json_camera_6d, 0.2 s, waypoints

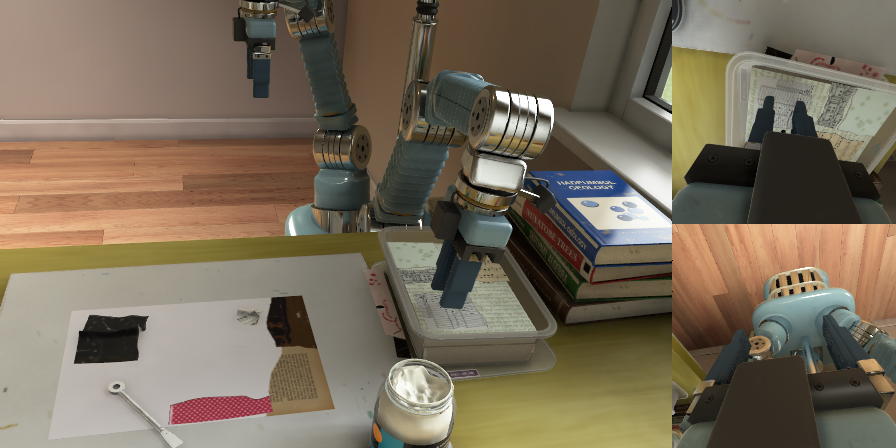R -147 -268 1249, -8 86 51, -21 -51 83, 94. L 140 81 824, -21 85 48, -17 -51 84, 26. Camera 1295, 8 -86 -51
{"right": {"position": [-0.147, -0.268, 1.249], "rotation": [-0.973, 0.043, -0.225, -0.215, -0.511, 0.832], "gripper": 0.094}, "left": {"position": [0.140, 0.081, 0.824], "rotation": [-0.963, -0.101, -0.251, -0.167, -0.511, 0.843], "gripper": 0.026}}

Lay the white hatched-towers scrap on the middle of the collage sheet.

{"right": {"position": [-0.147, -0.268, 1.249], "rotation": [-0.973, 0.042, -0.225, -0.215, -0.511, 0.833], "gripper": 0.094}, "left": {"position": [0.139, 0.092, 0.829], "rotation": [-0.963, -0.101, -0.251, -0.166, -0.512, 0.843], "gripper": 0.026}}
